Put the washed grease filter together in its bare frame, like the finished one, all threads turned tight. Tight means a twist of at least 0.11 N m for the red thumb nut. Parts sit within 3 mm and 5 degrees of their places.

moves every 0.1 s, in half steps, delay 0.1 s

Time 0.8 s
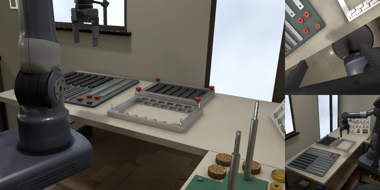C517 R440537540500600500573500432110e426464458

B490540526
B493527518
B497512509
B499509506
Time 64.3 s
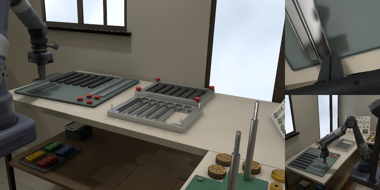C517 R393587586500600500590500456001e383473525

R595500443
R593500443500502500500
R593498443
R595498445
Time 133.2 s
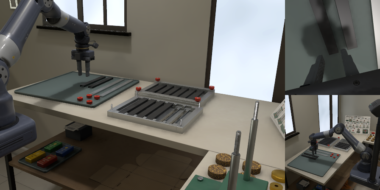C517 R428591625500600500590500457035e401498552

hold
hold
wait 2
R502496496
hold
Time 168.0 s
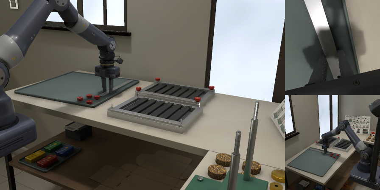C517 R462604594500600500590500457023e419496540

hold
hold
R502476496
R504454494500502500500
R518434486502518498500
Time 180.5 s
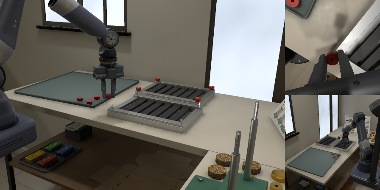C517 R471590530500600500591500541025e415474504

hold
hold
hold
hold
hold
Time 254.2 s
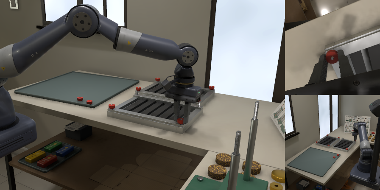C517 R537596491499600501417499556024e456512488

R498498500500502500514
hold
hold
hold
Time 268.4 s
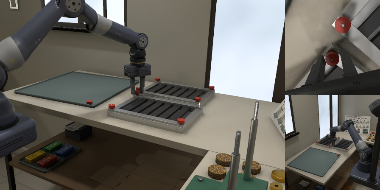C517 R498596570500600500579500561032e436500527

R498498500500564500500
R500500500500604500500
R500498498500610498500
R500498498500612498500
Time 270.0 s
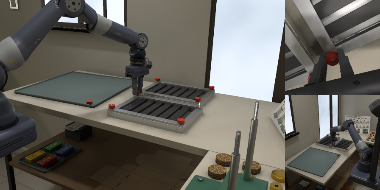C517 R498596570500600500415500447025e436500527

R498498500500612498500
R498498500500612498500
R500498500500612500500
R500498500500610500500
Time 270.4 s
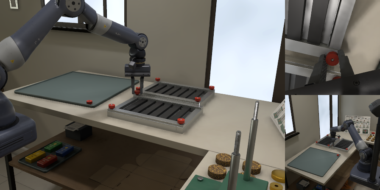C517 R498596570500600500401500516025e436500527

R500498500500604498500
R500498500500566498500
R500498500500526498500
hold
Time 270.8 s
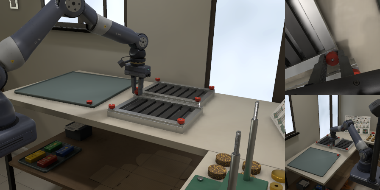C517 R498596570500600500421500562024e436500527

hold
R500498500502452500510
R500498500502406500507
R500498498500388500500
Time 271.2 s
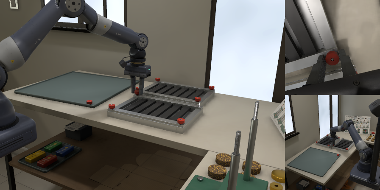C517 R498596570500600500405500533033e436500527

R498498498500388500500
R498498500500388500500
R498498498500388500500
R498498498500388500500
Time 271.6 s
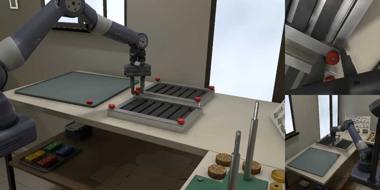C517 R498596570500600500412500452031e435500527

R498498498502388500500
R498498498500390502500
R500498498500388502500
R500500500500388500500
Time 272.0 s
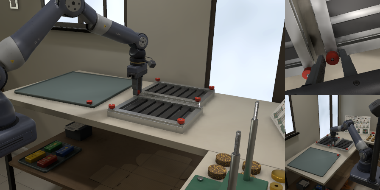C517 R498596570500600500487500401031e436500527

R498500498500388500500
R498498498500388500500
R498498498500388500500
R500498498500390500500
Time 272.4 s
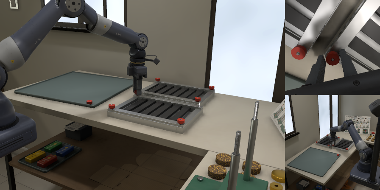C517 R498596570500600500556500417031e435500527

R498498500500388502500
R498498498500388502500
R500498498500388500500
R500498498502390500500
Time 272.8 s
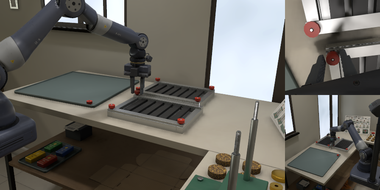C517 R498596570500600500600500495031e436500527

R498498500500388500500
R498498498500388500500
R498498498500388500500
R500498498500388500500
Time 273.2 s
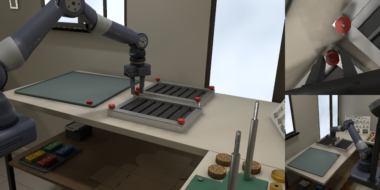C517 R498596570500600500570500571031e435500527

R500498500500404500488
R498500500500480500500
R498500498500564500500
R498500500500604500500
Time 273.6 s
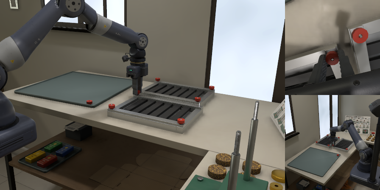C517 R498596570500600499566500575025e436500527

R498500500500612500500
R498500500500612498500
R500498500500612498490
R500498500500612500500
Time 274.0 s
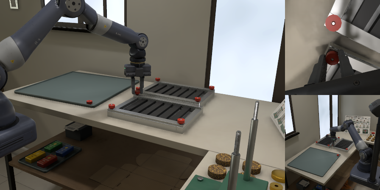C517 R498596570500600499600500492025e436500527

R500498500500612500500
R500498500500610498500
R500498500500612498500
R500498500500614498500
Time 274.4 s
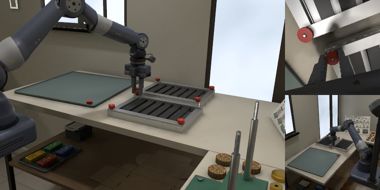C517 R498596570499600500570500428025e436500527

R500498500500612498500
R500498500500612498500
R500498500500612498500
R500498500500612498500
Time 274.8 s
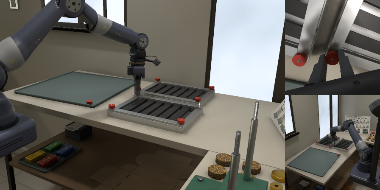C517 R498596570499600500483500401025e436500527

R500498500500612498500
R500498500500612498500
R500498500500610500500
R500498500500612500500
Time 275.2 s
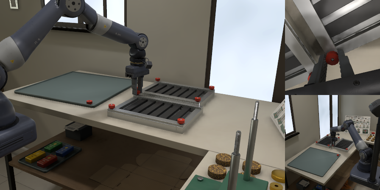C517 R498596570500600500422500437025e436500527

R500498500500612498500
R500498500500612498500
R500498500500612500500
R500498500500612500500
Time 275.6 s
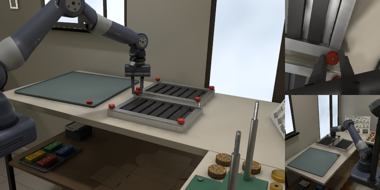C517 R498596570500600500403500526025e436500527

R500498500500604498500
R500498500500564500500
R500498500500524500500
hold
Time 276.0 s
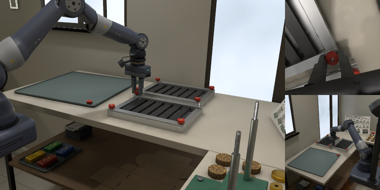C517 R498596570500600500421500561025e436500527

hold
R500498500500454500510
R500498500500408500507
R498498498500388500500
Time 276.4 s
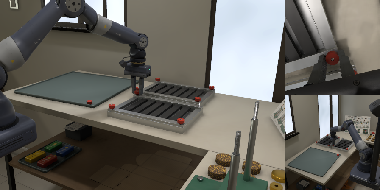C517 R498596570500600500406500533035e436500527

R498498498500388500500
R498498498502388500500
R498498498502388500500
R498498498500388500500
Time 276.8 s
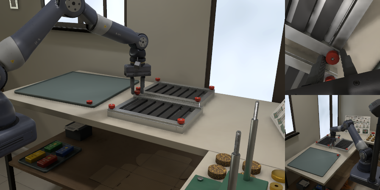C517 R498596570500600501412500452032e436500527

R498498498500388500500
R498498498500388500500
R500498498500388500500
R500498500500388502500
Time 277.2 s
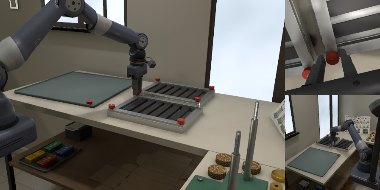C517 R498596570500600500476500403032e435500527

R498500498500388502500
R498500498500390500500
R500498498502388500500
R498498500500388500500
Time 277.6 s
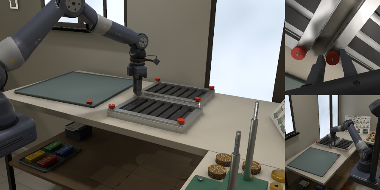C517 R498596570500600500556500417032e436500527

R498498498500388500500
R498498498500388500500
R500498498500390500500
R500498498500390500500
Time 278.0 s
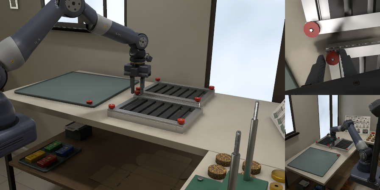C517 R498596570500600500599500485032e436500527

R498498498500388500500
R498498498500386500500
R498498500500390500500
R500498500500390502500
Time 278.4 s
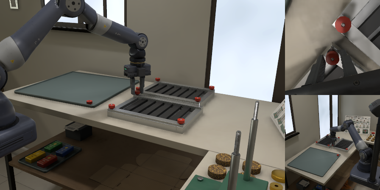C517 R498596570500600500571500570032e435500527

R500498498500402502488
R500500498500478500500
R498498498500564498500
R498498500500604498500
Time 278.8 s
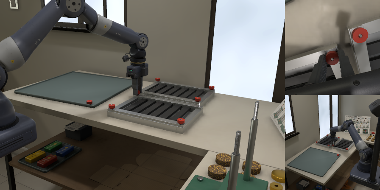C517 R498596570500600499566500575025e436500527

R498498500500612498500
R498498500500612500500
R498498500502610500490
R498498500502612498500
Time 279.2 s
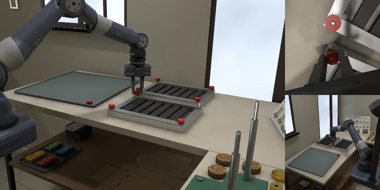C517 R498596570500600500600500492025e436500527

R500498500500614500500
R500498500500612500500
R500498500500612498500
R500498500500612498500
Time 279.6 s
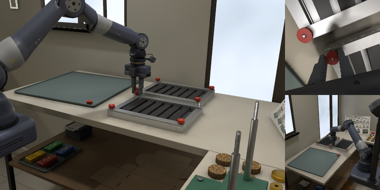C517 R498596570499600500561500421025e436500527

R500498500500612498500
R500498500500612498500
R500498500500612498500
R500498500500612500500
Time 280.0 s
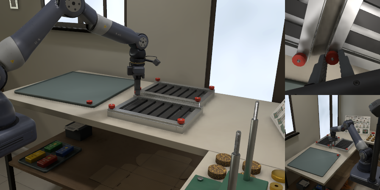C517 R498596570500600500482500402025e436500527

R500498500500612500500
R500498500500612498500
R500498500498612498500
R500498500500612500500
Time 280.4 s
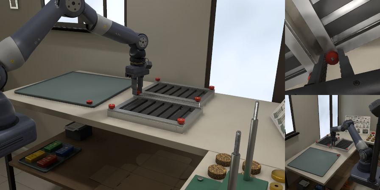C517 R498596570500600500421500438025e436500527

R500498500500612500500
R500498498500612500500
R500498498500612498500
R500498498500612498500
